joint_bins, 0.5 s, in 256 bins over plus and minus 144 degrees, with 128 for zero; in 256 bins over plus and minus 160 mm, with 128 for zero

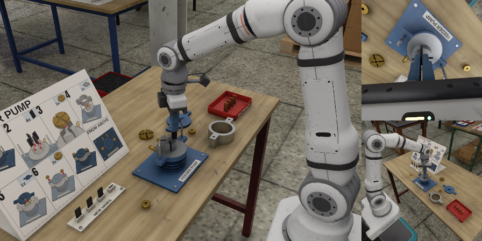R joints 10 11 110 0 58 130, 503 -77 143, 0 0 -100, -65 76 0, 3. Torso joints 414. Camera 113 694 725, 36 -76 -55, -90 -44 0

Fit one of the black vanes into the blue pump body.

128 128 129 128 127 128 0 128
